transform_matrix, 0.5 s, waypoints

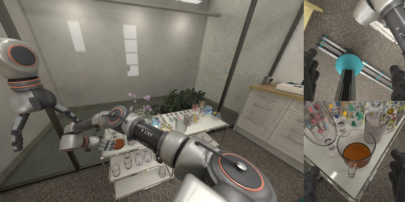R 704 -252 794, 12 -76 -64, -99 -16 0, 126, tips 0 -74 145, 23 72 147, 0 72 147, -23 72 147. L 557 -43 1118, 0 0 -100, 0 -100 0, 126, tips 0 76 145, 23 -74 147, 0 -74 147, -23 -74 147. Base. Camera 111 -69 1356, 60 -68 -42, -75 -66 0
right matrix: 0.102 -0.988 0.117 0.704 -0.632 -0.155 -0.759 -0.252 0.768 0.003 -0.640 0.794; gripper: 0.126; thumb: 0.000 -0.074 0.145; index: 0.023 0.072 0.147; middle: 0.000 0.072 0.147; ring: -0.023 0.072 0.147
left matrix: 1.000 0.002 0.001 0.557 0.002 -1.000 0.000 -0.043 0.001 0.000 -1.000 1.118; gripper: 0.126; thumb: 0.000 0.076 0.145; index: 0.023 -0.074 0.147; middle: 0.000 -0.074 0.147; ring: -0.023 -0.074 0.147
base: 0.000 0.000 0.000

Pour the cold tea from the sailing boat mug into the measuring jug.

right matrix: 0.100 -0.988 0.117 0.704 -0.632 -0.154 -0.759 -0.270 0.768 0.002 -0.640 0.782; thumb: 0.000 -0.074 0.144
left matrix: 1.000 0.002 0.000 0.557 0.002 -1.000 0.000 -0.043 0.000 0.000 -1.000 1.118
